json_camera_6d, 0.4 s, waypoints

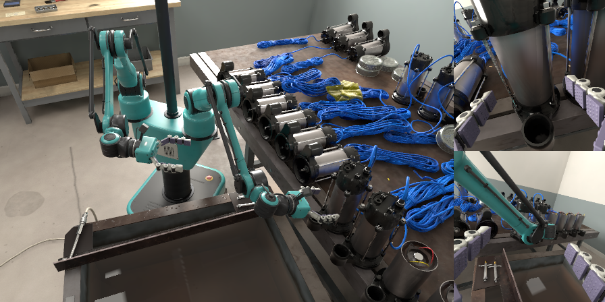R -132 14 1096, 99 13 -4, -12 66 -75, 116. L 354 187 1172, 89 5 45, 32 63 -71, 110. Camera 1031, 2 -75 -66
{"right": {"position": [-0.132, 0.014, 1.096], "rotation": [0.073, -0.743, -0.665, -0.118, 0.656, -0.746], "gripper": 0.116}, "left": {"position": [0.354, 0.187, 1.172], "rotation": [0.320, -0.774, -0.546, 0.316, 0.631, -0.709], "gripper": 0.110}}

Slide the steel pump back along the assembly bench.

{"right": {"position": [-0.131, 0.014, 1.096], "rotation": [0.073, -0.743, -0.665, -0.118, 0.656, -0.746], "gripper": 0.116}, "left": {"position": [0.321, 0.176, 1.148], "rotation": [0.321, -0.773, -0.547, 0.315, 0.632, -0.708], "gripper": 0.110}}
